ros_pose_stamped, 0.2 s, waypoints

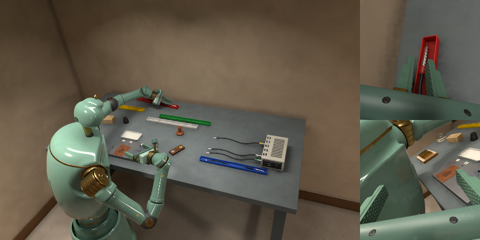R 341 -48 201, -51 85 -13, 85 46 -25, 110. L 704 575 39, 79 -27 -55, -59 -54 -60, 18. Base. Camera 283 -1244 1196, 21 79 -58, 94 -32 -10
right_pose: {position: {x: 0.3414, y: -0.0475, z: 0.2005}, orientation: {x: -0.452, y: -0.601, z: -0.251, w: 0.610}}
right_gripper: {position: 0.1100}
left_pose: {position: {x: 0.7040, y: 0.5753, z: 0.0395}, orientation: {x: -0.744, y: 0.468, z: -0.464, w: 0.111}}
left_gripper: {position: 0.0184}
base: {forward: 0.0000, left: 0.0000, turn_left: 0.000}

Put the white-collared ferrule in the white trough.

left_pose: {position: {x: 0.7031, y: 0.5655, z: 0.0521}, orientation: {x: -0.744, y: 0.468, z: -0.464, w: 0.111}}
left_gripper: {position: 0.0214}
base: {forward: -0.0001, left: 0.0001, turn_left: 0.000}
